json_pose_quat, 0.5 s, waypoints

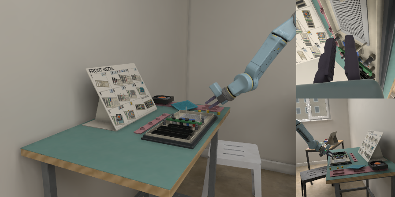R 615 33 80, 77 -5 -63, -63 3 -77, 15. Base. Camera 363 1166 352, 45 -87 -21, -89 -46 0
{"arm": {"position": [0.615, 0.033, 0.080], "rotation": [0.292, -0.623, 0.655, -0.313], "gripper": 0.015}, "base": [0.000, 0.000, 0.000]}

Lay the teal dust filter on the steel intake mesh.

{"arm": {"position": [0.706, -0.095, 0.062], "rotation": [0.212, -0.492, 0.722, -0.438], "gripper": 0.019}}
